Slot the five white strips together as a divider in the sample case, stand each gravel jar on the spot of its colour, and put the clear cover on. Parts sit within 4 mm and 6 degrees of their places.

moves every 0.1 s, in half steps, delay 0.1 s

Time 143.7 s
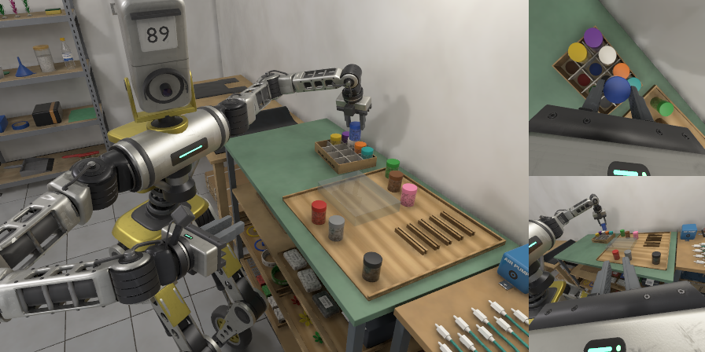C531 R481611391561517578579500439021e376609351 L576641565520594528582500442043e497604577

L470520546502486501500e464500512
L491524516e484502506
L500516500500500500500e497502501
Le499500502
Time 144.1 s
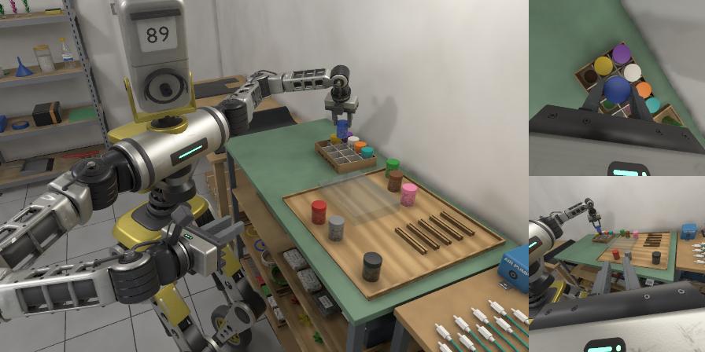C531 R480611391561517578579500438021e376609351 L567645579515594531589501454043e489604580

hold
hold
hold
L503522499
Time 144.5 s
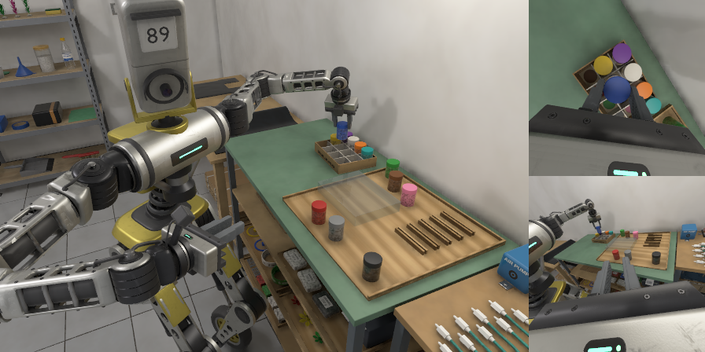C531 R481611391561517578579500438021e376609351 L567646579515594531589501454043e489604580

L503544499
L500552500
Re500498500 L498552499e497508501
L500548500
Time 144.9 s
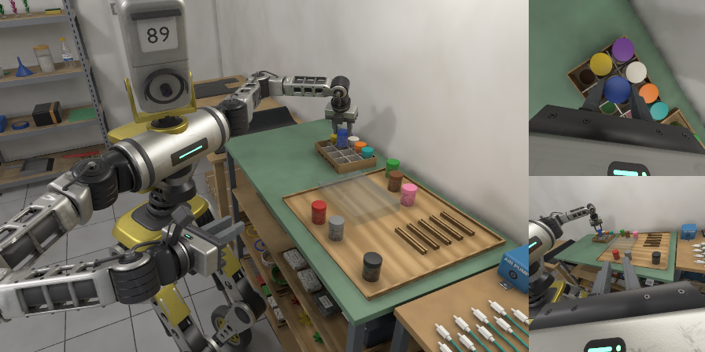C531 R481611391561517578579500439021e376609351 L567655579515594531589501454043e489604580

L500544500
L500534500
L500522500
L500510500
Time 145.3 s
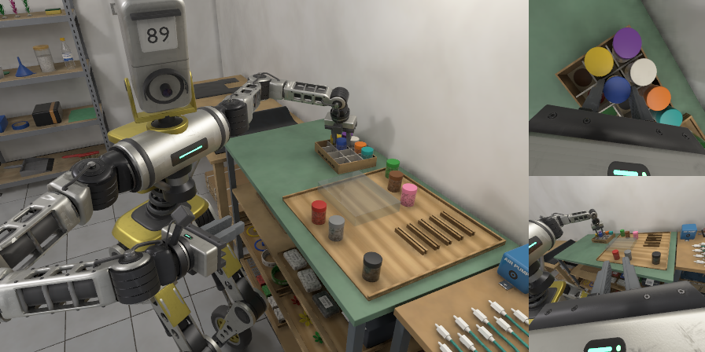C531 R481611391561517578579500438021e376609351 L567664579515594531589501454043e489605580

hold
hold
L500502500500500500510
L500502500500500500509
hold
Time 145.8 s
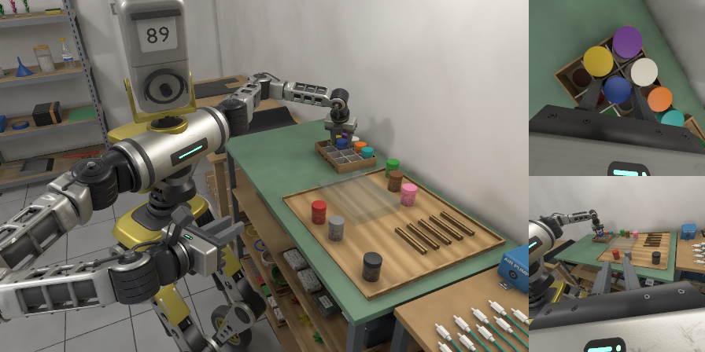C531 R481611391561517578579500438021e376609351 L567665579515594531589500454053e489605580

hold
L498484499
L500458500
L499442478499500502509
